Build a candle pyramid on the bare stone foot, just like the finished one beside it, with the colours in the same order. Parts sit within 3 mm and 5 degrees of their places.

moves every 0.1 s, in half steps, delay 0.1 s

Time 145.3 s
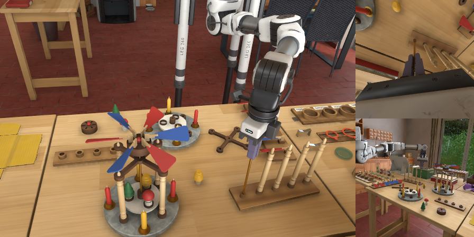C536 R552630390504600501563497578005e585574473

R486462523
R471474544
R454480567
R443484583
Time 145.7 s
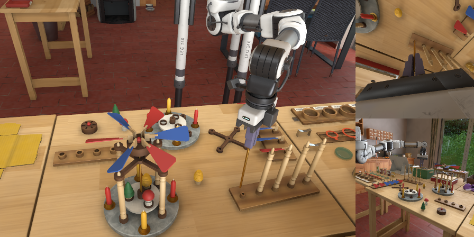C536 R547623396504600501563497578005e589569477

R439484591
R438486593501500502500
R438488593
R437488594e517500513
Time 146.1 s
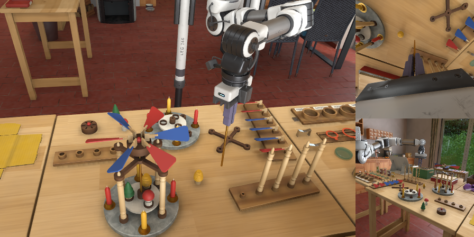C536 R534620416503600500563498578005e595563483

R435486593501502502500e513506506
R437488592
R437488592502500503500
R435488593e493500497
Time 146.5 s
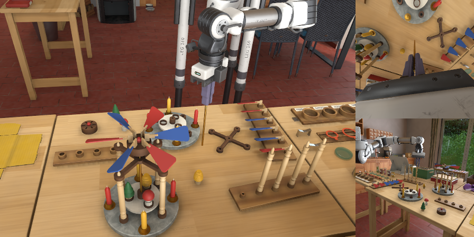C536 R521617436502600500564498577005e596562484

R435488593e487512487
R437490592e482502486
R441492587501500502500
R446496576
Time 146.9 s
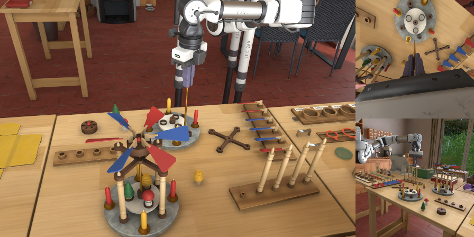C536 R507614456501600500564499577005e593562482

R463502554
R478508533e487512487
R490508514e495520489
Re498510494
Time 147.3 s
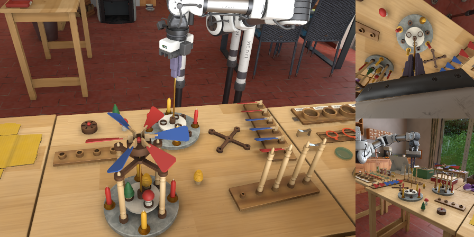C536 R500615466501600501564499577005e589563479

R500500500
hold
hold
R502502499
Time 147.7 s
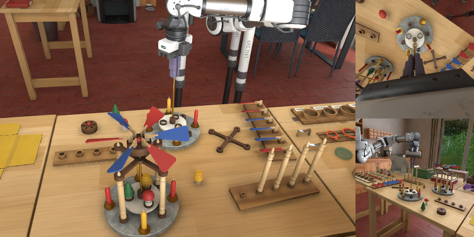C536 R500615467501600501564499577005e589563479

R503504501
R503508501
R500510500
R500510500
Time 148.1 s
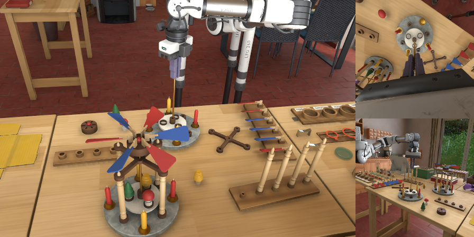C536 R500617467500600501564499577005e590564479

R500510500
R500500500
hold
hold
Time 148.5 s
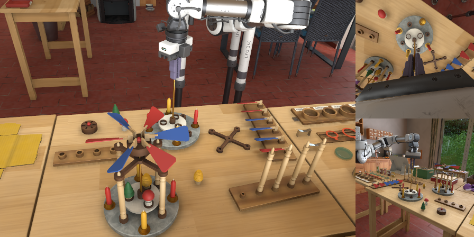C536 R500617467500600501564499577005e590564479

hold
hold
hold
R499496498
R500492500
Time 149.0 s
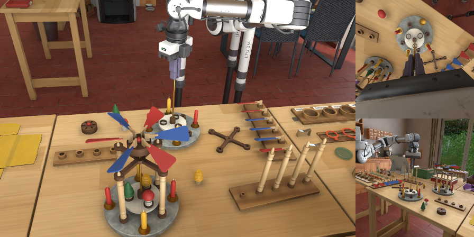C536 R500617467500600501564499577005e590564479

R500492500
hold
hold
hold
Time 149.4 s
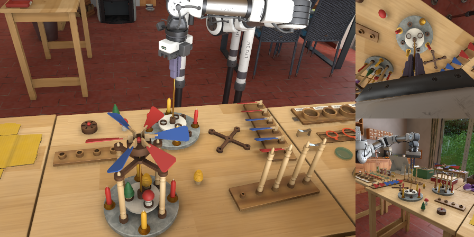C536 R500616467501600501564499577005e590563479

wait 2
R502502499
R502506499
R500508500
R500510500
R500510500
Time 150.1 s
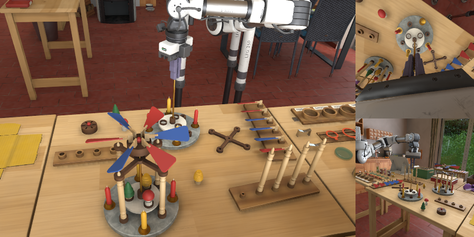C536 R500617467500600501564499577005e590564479

R500510500
R500508500
R500508500
R500508500
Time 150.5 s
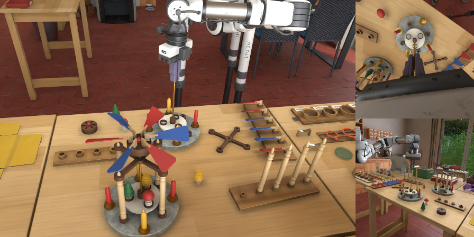C536 R500619466500600501564499577005e590565479

R500510500
R500510500
R500508500
R500508500
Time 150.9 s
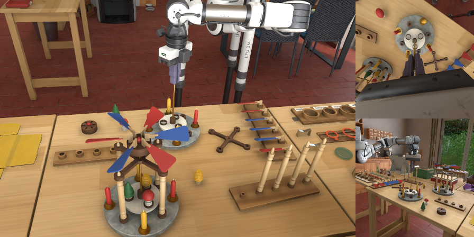C536 R500621466501600501564499577005e590566478

R500510500
R500512500
R500512500
R500510500
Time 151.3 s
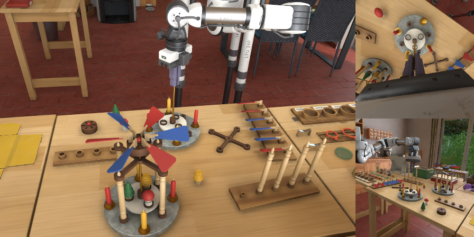C536 R500624467500600501564499577005e590567478

R502510499
R502512499
R502512499
R500510500
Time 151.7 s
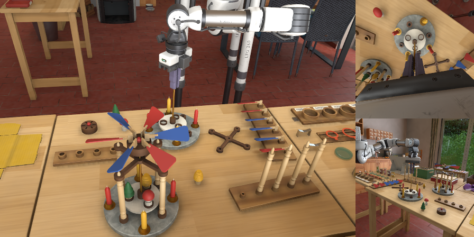C536 R500626466500600501564499577005e591568478

R500510500
R500508500499500498500
hold
hold
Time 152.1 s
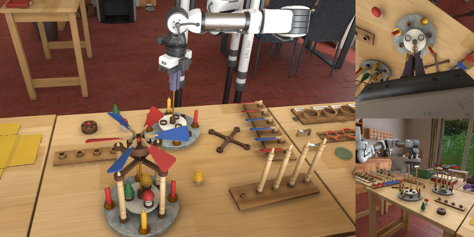C536 R500628467500600501564499577005e590569477

hold
R500500500500500500511
hold
hold
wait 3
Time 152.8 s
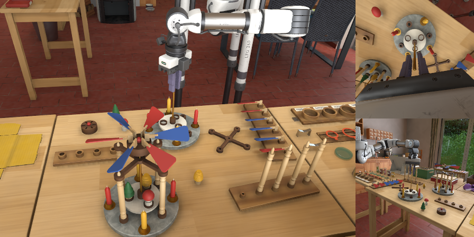C536 R500628467500600501564499577016e590569477

R500492500
R500476500
R500462500
R500456500
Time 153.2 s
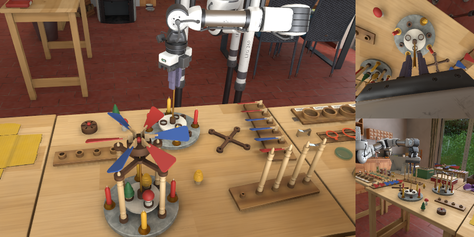C536 R500623466500600501564499577016e590567478

R500456500
R500458500
R504464491499500498500
R509474473496502498500
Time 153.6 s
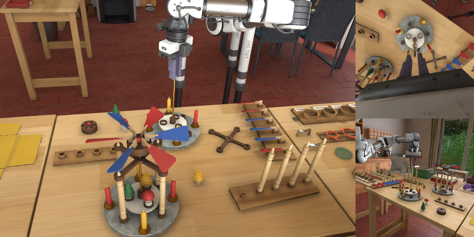C536 R501614466501600500564499577016e590563479

R515488453496504498528
R521506432495506496500
R524526419491508494500
R527546412487510491500
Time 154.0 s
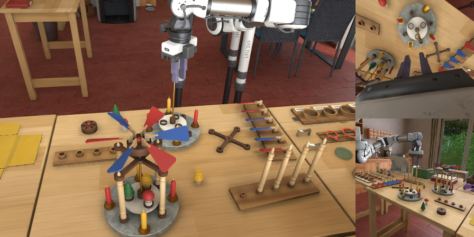C536 R505615452504600496567500574038e590564479

R529558411486512490500
R527564412485512488500
R527568415485514488500
R528570416485514488500
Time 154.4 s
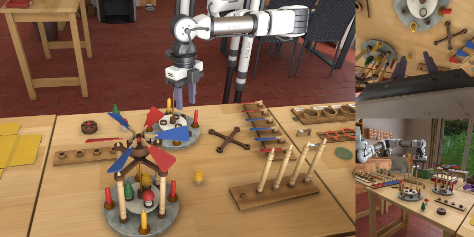C536 R511629433511598486574501568044e588570476

R526570417485512488500
R524572419487512487500
R521572425489512490500
R521570435490508492500
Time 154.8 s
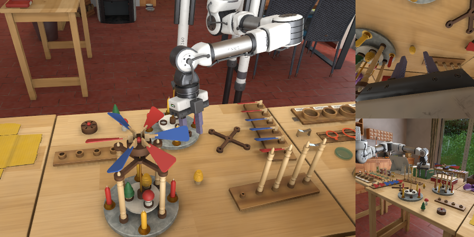C536 R516644416518596476580500560044e585576473

R515560453492506495500
R507546474495504496500
R503530489
hold
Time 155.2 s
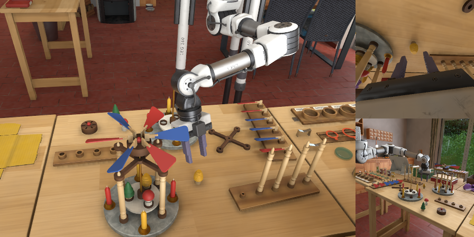C536 R518655409520594473581499558044e583581471

hold
R498500501
hold
R501510497
R505528492
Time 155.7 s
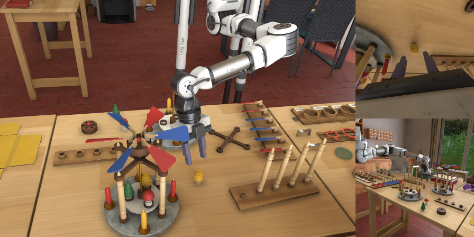C536 R518655409520594472581500558044e583582471

R507544489
R509548487
R509544487
R507540489
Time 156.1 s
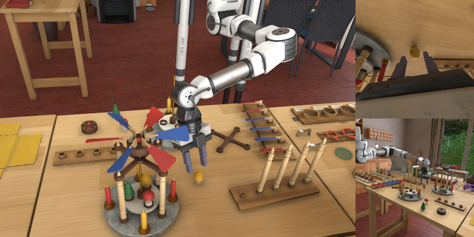C536 R520664407520594473581499558044e583587470

R508532490
R507522493
R502512496500500500479
hold
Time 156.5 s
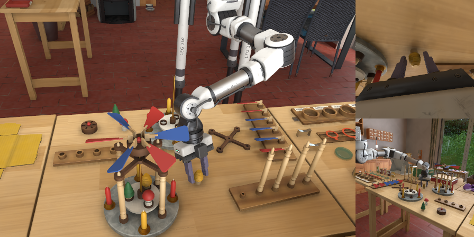C536 R521671405520594472581499558044e582590469

R500502500
hold
hold
hold
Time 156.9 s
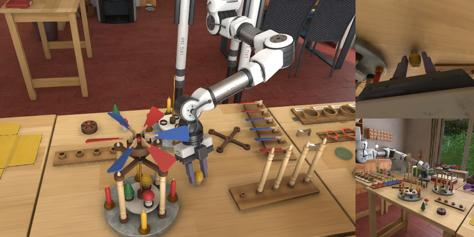C536 R521671405520594472581499558029e582590469

hold
hold
R500500500500500500494
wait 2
R500478507
R500456519500504500500
R500438540501508502500
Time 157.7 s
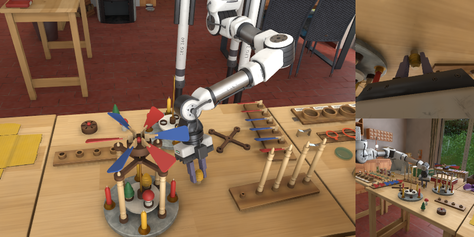C536 R521668406520594472582500558028e584587470

R499430562501510502500
R500428578500512500500e541456528
R500432583502514499500
R499434585502516499500
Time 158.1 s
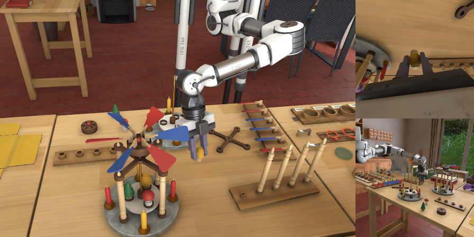C536 R521653420517594470586500551028e593577476

R498434587502518499500
R496436588503518501500
R494438589503520501500
R491442591502520499500
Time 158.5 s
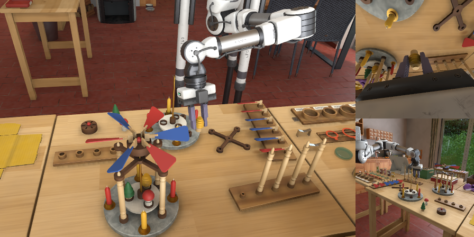C536 R521638438513594469592500539028e600567484

R488448593502520499500e520492520
R481460597500518500500e513516506
R475474599500518500500e501510497
R468492596500516500500
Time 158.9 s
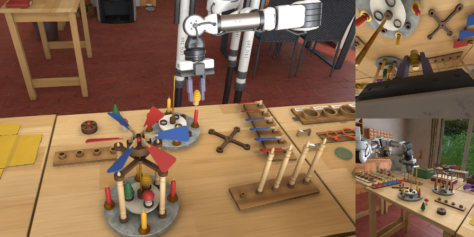C536 R517628459508594467597500525028e603567487

R467510587500514500500
R468530570502512499500
R469546548502510499500
R469566522500510500500
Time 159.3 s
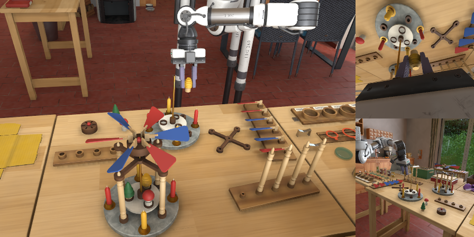C536 R511632476506594466599500515028e595566482

R469578500500510500500
R474582488
R478580483
R484562489
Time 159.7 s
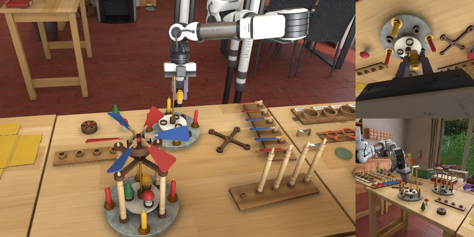C536 R505649476504594466599499510028e587573474

R491540494e487530487
R496520498
hold
hold
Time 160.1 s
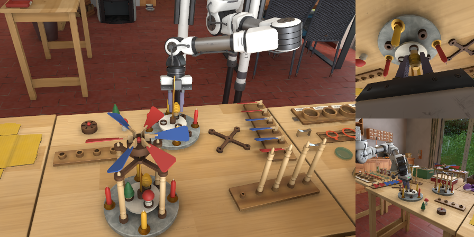C536 R503656475504594466599499510028e586578472

hold
R502500499
R502504499
R501508502
R500510500
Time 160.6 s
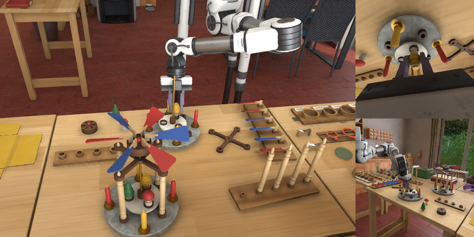C536 R503657474504594466599499510028e586578472

R500512500
R500512500
R500508500
R500504500
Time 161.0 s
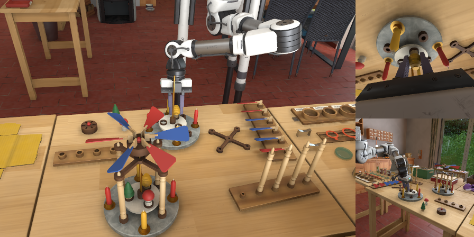C536 R503659475504594466599499510028e585579472

hold
hold
R500500500500500500510
hold
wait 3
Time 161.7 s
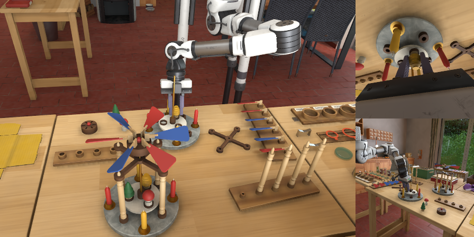C536 R503660475504594466599499510034e585579472

hold
R500498500
R499484503
R500466507
